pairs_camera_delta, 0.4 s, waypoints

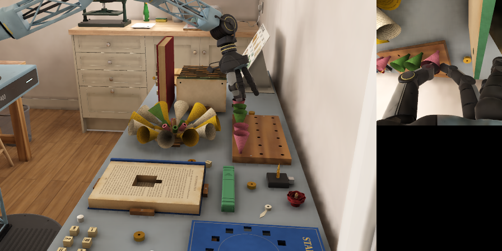R 199 -104 1473, 23 97 0, 44 -10 89, 0, tips 0 -12 176, 30 122 159, 0 10 177, -30 121 160. Base. Camera 1379, 0 -92 -38

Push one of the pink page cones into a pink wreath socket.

position x=-14 y=-39 z=-25 rotation rx=+2.9 ry=+4.6 rz=+0.8 thumb thumb_x=+0 thumb_y=+7 thumb_z=-3 index index_x=+0 index_y=-13 index_z=+10 middle middle_x=+0 middle_y=-11 middle_z=-4 ring ring_x=+0 ring_y=-12 ring_z=+9 | base forward=+0 left=+0 turn_left=+0.0
